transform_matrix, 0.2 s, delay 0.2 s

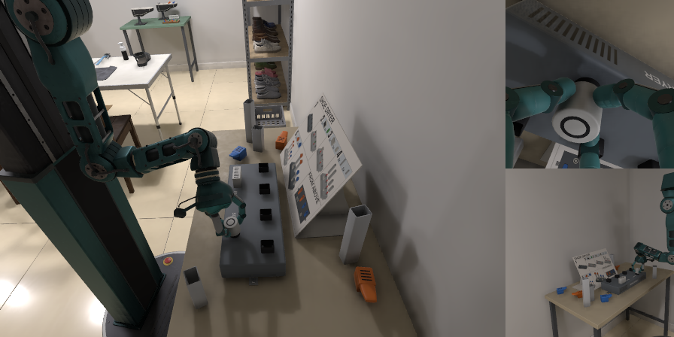R 356 -25 93, 21 1 -98, -17 99 -2, 28, tips 0 -23 150, 11 6 146, -27 16 152. Base. Camera 553 -496 689, -19 76 -62, 98 20 -6
matrix: -0.962 -0.170 0.212 0.356 -0.171 0.985 0.013 -0.025 -0.212 -0.024 -0.977 0.093; gripper: 0.028; thumb: 0.000 -0.023 0.150; index: 0.011 0.006 0.146; middle: -0.027 0.016 0.152
base: 0.000 0.000 0.000

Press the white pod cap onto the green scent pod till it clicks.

matrix: -0.966 -0.170 0.195 0.357 -0.172 0.985 0.006 -0.024 -0.193 -0.027 -0.981 0.072; gripper: 0.013; thumb: -0.001 0.010 0.130; index: -0.017 -0.010 0.122; middle: 0.019 -0.012 0.116
